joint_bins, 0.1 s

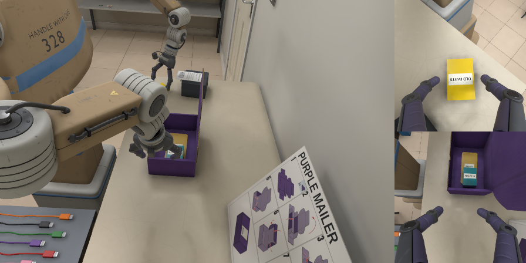R joints 81 46 -90 108 -64 4 150, 365 -185 161, 0 42 -91, 100 1 0, 66, tips 0 -42 146, 0 41 146. L joints 75 53 -112 79 -63 21 70, 281 380 33, -31 -30 -90, -70 71 0, 81, tips 0 49 146, 0 -49 147. Torso joints 583. Base. Camera 460 -692 702, 1 75 -66, 100 4 6

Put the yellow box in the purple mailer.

128 128 128 128 128 128 128 135 128 128 128 128 128 128 126 126 128 125 130 128 127 162 128 128 128 128 128 128 128 128 128 128
